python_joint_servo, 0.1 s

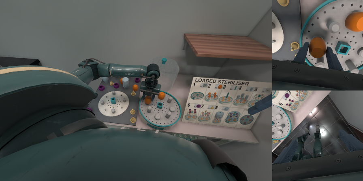R joints 106 52 -87 112 -75 101 -119, 404 -213 358, 0 0 -100, 0 -100 0, 110. L joints 59 46 -73 107 -111 91 78, 422 191 121, -1 0 -100, 33 -94 0, 45. Torso joints 491. Base. Head 36 49. Camera 92 46 597, 53 39 -75, 59 -80 0
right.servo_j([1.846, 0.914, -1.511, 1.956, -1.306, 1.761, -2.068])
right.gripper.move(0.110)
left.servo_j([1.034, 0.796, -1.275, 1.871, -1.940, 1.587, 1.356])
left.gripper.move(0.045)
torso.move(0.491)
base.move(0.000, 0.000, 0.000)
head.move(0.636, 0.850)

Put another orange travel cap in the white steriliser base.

left.servo_j([1.008, 0.779, -1.292, 1.830, -1.962, 1.558, 1.338])
left.gripper.move(0.041)
